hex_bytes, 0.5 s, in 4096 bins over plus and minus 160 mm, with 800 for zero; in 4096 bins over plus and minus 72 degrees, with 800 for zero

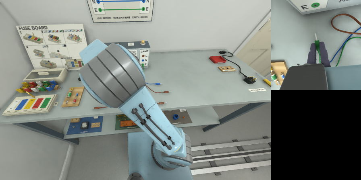R -194 428 486, -7 91 41, 99 0 17, 10. Camera 1331, 0 78 62, 100 0 0

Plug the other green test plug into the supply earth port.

9A28499067D17FD860FF2
